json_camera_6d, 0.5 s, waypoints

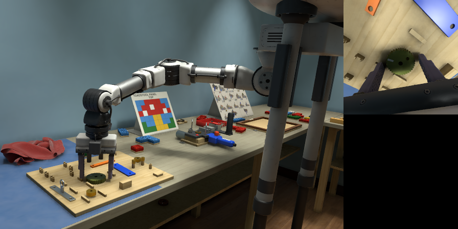R -227 179 853, -7 98 20, 99 5 13, 71. Base. Camera 397, 7 -98 -20
{"arm": {"position": [-0.227, 0.179, 0.853], "rotation": [-0.115, -0.211, 0.971, 0.991, 0.048, 0.128], "gripper": 0.071}, "base": [0.000, 0.000, 0.000]}

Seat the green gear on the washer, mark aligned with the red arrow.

{"arm": {"position": [-0.227, 0.174, 0.852], "rotation": [-0.115, -0.211, 0.971, 0.991, 0.048, 0.128], "gripper": 0.045}, "base": [0.000, 0.000, 0.000]}
